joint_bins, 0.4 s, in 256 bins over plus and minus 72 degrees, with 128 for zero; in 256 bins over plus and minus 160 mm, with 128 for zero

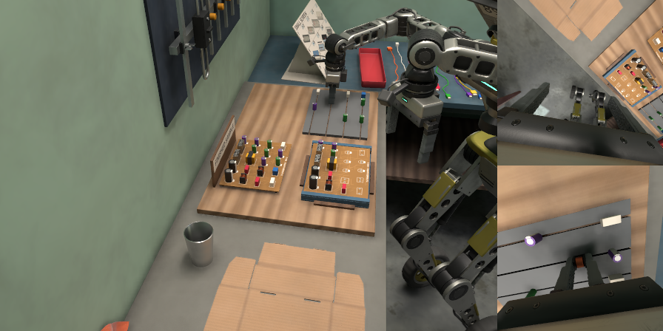R joints 114 100 -119 110 -96 86 -137, 309 -481 44, 0 0 -100, -52 -85 0, 21. L joints 134 27 -119 70 -52 98 -144, 490 191 326, 0 0 -100, 0 -100 0, 110. Torso joints 342. Base. Camera 1054 882 905, -23 -76 -60, -95 32 -3

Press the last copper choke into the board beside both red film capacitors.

132 123 141 133 136 143 136 0 128 128 128 128 128 128 128 255 128 128 128 128
